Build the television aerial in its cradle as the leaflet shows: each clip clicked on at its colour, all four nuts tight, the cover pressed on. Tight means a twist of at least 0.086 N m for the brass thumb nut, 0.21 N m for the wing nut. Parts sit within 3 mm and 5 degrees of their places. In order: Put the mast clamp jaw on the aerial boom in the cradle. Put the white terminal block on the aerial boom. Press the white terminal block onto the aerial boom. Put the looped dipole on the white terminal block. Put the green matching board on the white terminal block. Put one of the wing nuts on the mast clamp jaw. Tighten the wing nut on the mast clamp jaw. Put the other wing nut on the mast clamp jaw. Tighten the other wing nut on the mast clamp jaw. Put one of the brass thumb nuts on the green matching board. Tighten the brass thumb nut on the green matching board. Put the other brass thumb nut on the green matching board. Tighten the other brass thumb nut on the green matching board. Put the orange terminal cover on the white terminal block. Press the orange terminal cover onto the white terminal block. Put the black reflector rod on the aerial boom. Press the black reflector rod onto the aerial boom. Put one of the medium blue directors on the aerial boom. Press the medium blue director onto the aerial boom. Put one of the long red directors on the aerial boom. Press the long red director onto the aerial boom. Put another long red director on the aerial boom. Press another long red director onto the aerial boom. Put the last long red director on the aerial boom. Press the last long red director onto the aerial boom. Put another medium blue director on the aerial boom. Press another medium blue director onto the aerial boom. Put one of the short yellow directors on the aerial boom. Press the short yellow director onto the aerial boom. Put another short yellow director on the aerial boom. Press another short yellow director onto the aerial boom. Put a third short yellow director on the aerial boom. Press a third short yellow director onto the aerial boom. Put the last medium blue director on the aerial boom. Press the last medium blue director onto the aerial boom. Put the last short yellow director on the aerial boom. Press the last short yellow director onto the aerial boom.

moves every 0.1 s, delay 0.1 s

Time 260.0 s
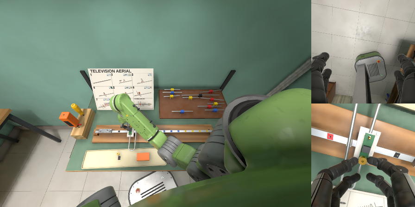C556 R462676331498600507405500469014t518485647i518515647m482513647r482487646e521637281 L383661170500600500484500599126t518574647i518426647m482426647r482574647e442625212 E475555

Rt500504498i500495498m500496498r500504498
Rt500509496i500489495m500490495r500510496
Rt500513495i500484493m500486493r500514494
Rt500512495r500511495
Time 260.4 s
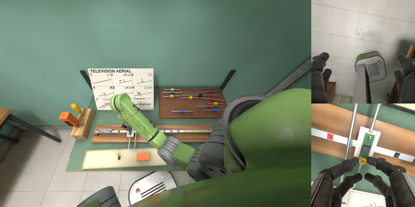C556 R462676331498600507405500469011t518486646i518513646m482507644r482493644e521637281 L383661170500600500484500599126t518574647i518426647m482426647r482574647e442625212 E475555

R502499500500503500500t500512495i500484493
R504499500500518500500r500509496
R506499500500533500500
R507499499500541501500
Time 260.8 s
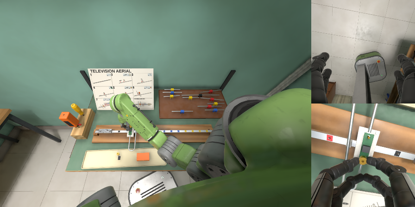C556 R463676332499600507402500479011t518487646i518513646m482506644r482494644e521637281 L383661170500600500484500599126t518574647i518426647m482426647r482574647e442625212 E475555

R507499499500540501500
R505499500500525500500
R502500500500509500500
hold
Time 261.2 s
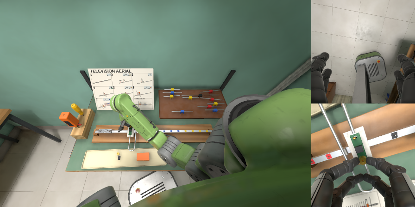C556 R465676332502600507405500530010t518487646i518513646m482506644r482494644e520638282 L383661170500600500484500599126t518574647i518426647m482426647r482574647e442625212 E475555

R501499499
Rt501509497i500489496m500493497r500507497
Rt500503499i500496499m500497499r500502499
R500499500500496500500t500499500i500501500m500501500r500499500
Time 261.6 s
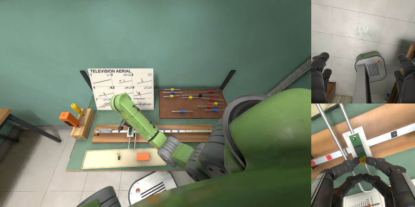C556 R465676331502600507405500530010t518487646i518513646m482506644r482494644e520638281 L383661170500600500484500599126t518574647i518426647m482426647r482574647e442625212 E475555

R498499500500482500500t500499500i500501500m500501500r500499500
R496500500500467500500t500498500i500502500m500502500r500498500
R496500499500460500500t500498500i500502500m500502500r500498500
R496499499500461500500t500498500i500503500m500503500r500497500
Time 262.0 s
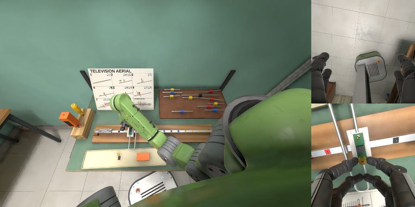C556 R463676332500600507400500498015t518484647i518515646m482508644r482492644e520637281 L383661170500600500484500599126t518574647i518426647m482426647r482574647e442625212 E475555

R498499499500475500500t500498499
R500500500500490500500t500499500m500506501r500494501
Rm500506502r500493502
Ri500501500m500506502
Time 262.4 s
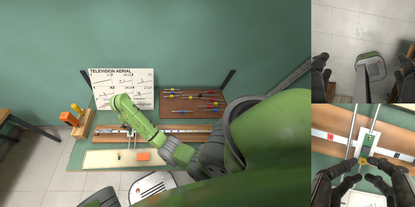C556 R462676331498600506405500468019t518482646i518517646m482512645r482488645e520637282 L383661170500600500484500599126t518574647i518426647m482426647r482574647e442625212 E475555

Rt501503500i500498500m500500502r500500502
Rt501505500i500496500m500497501r500503501
Rt500505500m500496500r500504500
Rt500505500i500495500m500496500r500504500
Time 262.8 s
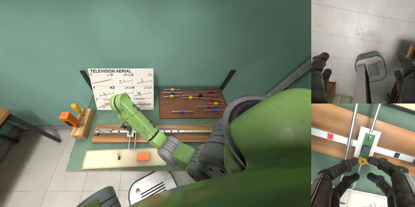C556 R462676331498600506405500468014t519485647i518515646m482514647r482486647e521637281 L383661170500600500484500599126t518574647i518426647m482426647r482574647e442625212 E475555

Rt500502499i500498499m500497499r500503499
Rt500506497i500492497m500492497r500508497
Rt500510495i500486494m500487494r500513494
R501499499500501500500t500512495i500484493m500486494r500514494
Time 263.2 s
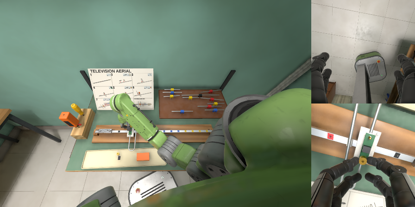C556 R462676331498600506405500468012t518486647i518514646m482510646r482490646e520637281 L383661170500600500484500599126t518574647i518426647m482426647r482574647e442625212 E475555

R502499500500504500500t500512495i500484493m500489495r500511495
R504499500500518501500
R506499500500533501500
R507499500500541500500
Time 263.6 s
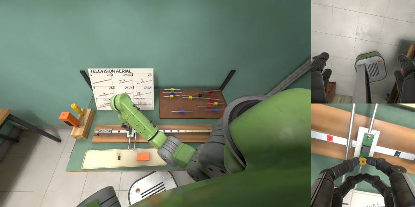C556 R463676331499600507401500485010t518487646i518513646m482506644r482494644e521638281 L383661170500600500484500599126t518574647i518426647m482426647r482574647e442624212 E475555

R506499499500540500500
R504499499500525500500
R502499499500509500500
hold
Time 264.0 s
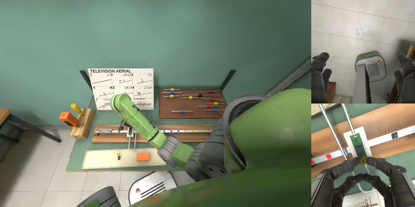C556 R465676331502600507404500529010t518487646i518513646m482506644r482494644e520638281 L383661170500600500484500599126t518574647i518426647m482426647r482574647e442625212 E475555

hold
R501499500t500506498i500492497m500495498r500505498
R500499500500496500500t501500500i500499500m500499500r500501500
R498499500500482500500t500499500i500501500m500501500r500499500
